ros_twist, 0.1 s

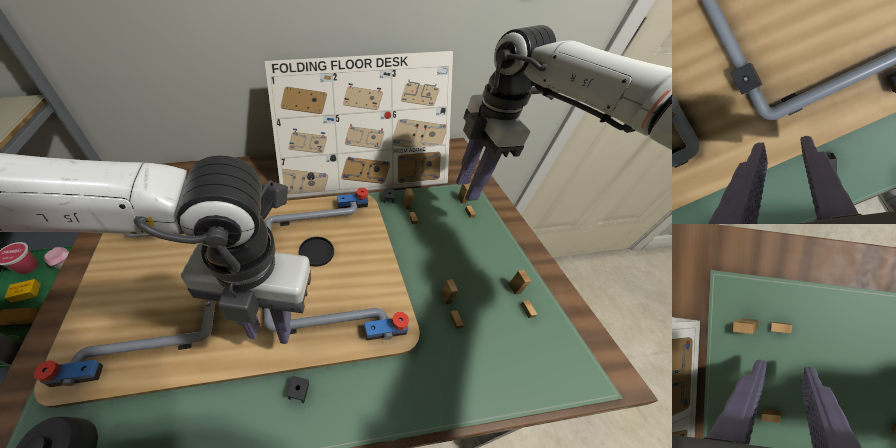R 601 -351 103, 0 1 -100, -100 3 0, 38. L 355 57 91, 1 1 -100, -29 -96 -1, 36. Base. Camera 148 -11 537, 66 -10 -74, -14 -99 0

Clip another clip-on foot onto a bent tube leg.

right_twist: {linear: {x: 0.000, y: 0.000, z: 0.000}, angular: {x: 0.00, y: 0.00, z: 0.00}}
right_gripper: {position: 0.038}
left_twist: {linear: {x: -0.151, y: -0.066, z: -0.019}, angular: {x: -0.08, y: -0.05, z: -0.18}}
left_gripper: {position: 0.036}
cmd_vel: {linear: {x: 0.000, y: 0.000}, angular: {z: 0.00}}
